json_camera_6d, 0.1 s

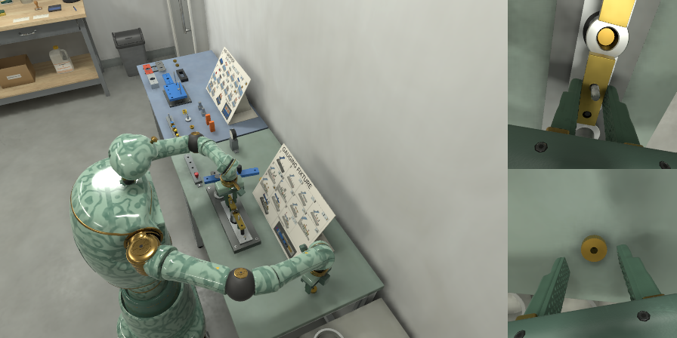R 219 425 1267, 1 70 71, 73 -49 47, 52. L -99 138 1479, 0 71 70, -92 28 -28, 24. Base. Camera 1252, -2 -70 -71
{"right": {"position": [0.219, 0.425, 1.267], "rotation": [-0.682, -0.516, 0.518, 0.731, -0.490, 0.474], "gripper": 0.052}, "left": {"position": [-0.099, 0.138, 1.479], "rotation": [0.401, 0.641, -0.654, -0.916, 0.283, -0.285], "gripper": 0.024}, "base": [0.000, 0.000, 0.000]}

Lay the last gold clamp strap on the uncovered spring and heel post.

{"right": {"position": [0.219, 0.425, 1.267], "rotation": [-0.682, -0.516, 0.518, 0.731, -0.490, 0.474], "gripper": 0.052}, "left": {"position": [-0.099, 0.139, 1.481], "rotation": [0.402, 0.641, -0.654, -0.916, 0.285, -0.284], "gripper": 0.000}, "base": [0.000, 0.000, 0.000]}
